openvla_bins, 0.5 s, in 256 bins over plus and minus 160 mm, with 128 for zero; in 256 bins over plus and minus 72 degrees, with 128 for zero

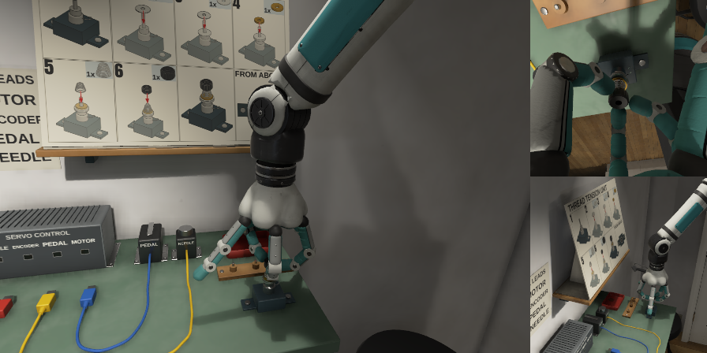R 9 148 499, -4 95 31, 63 26 -73, 24, tips 0 -20 133, 112 -36 130, 12 16 133, -12 16 133, -110 -35 132. Camera 368, 5 -95 -31

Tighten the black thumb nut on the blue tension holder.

128 128 128 126 158 138 5 128 132 126 126 128 130 126 124 126 131 125 126 130 128 130
